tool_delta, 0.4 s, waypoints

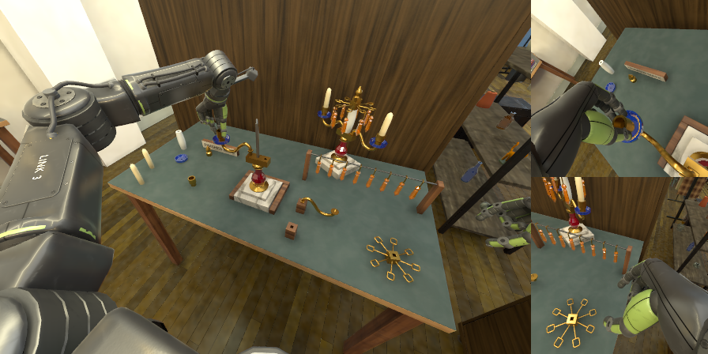R 478 372 247, -46 87 20, 41 0 91, 34, tips 15 13 124, 16 80 126, 6 43 74, -10 40 66, -21 39 59. L -147 333 596, 5 100 -5, 60 -8 -80, 19, tips 14 -28 127, 22 -62 125, 3 -62 124, -10 -40 66, -22 -39 60. Base. Head 24 42. Camera 573, 0 67 74, 100 0 0

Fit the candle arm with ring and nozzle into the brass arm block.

R500500500500500500499t500500500i500500500m500500500r500500500l500500500 L500499510500500500485t501467490i499513495m502515493l500500500 B500500500
